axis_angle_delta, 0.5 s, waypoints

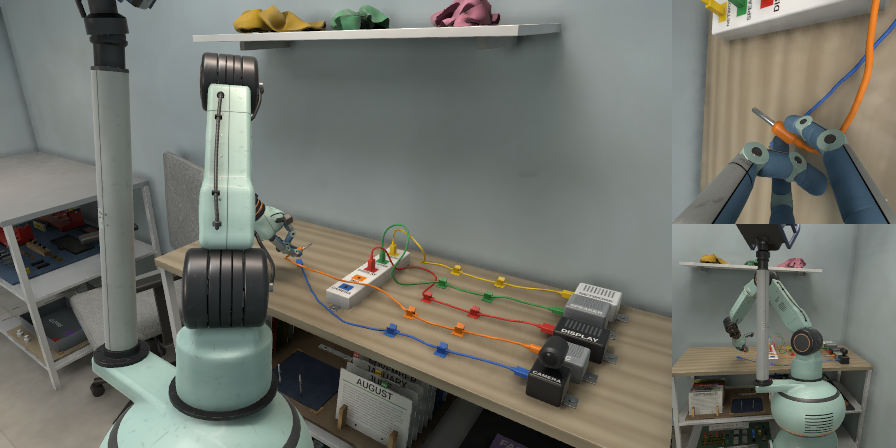R 426 286 81, 54 -32 -78, -69 36 -63, 20, tips 0 29 103, 13 2 150, -12 3 151. Base. Camera -431 -518 622, 73 57 -37, 60 -80 -3

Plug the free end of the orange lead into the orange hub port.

position: 0.7 -4.6 4.8; rotation: -0.44 0.71 0.56 32.9; gripper: 0.5; thumb: 0.0 0.0 0.0; index: -1.7 -0.3 -0.7; middle: 1.7 -0.2 -0.7
base: 0.0 0.0 0.0
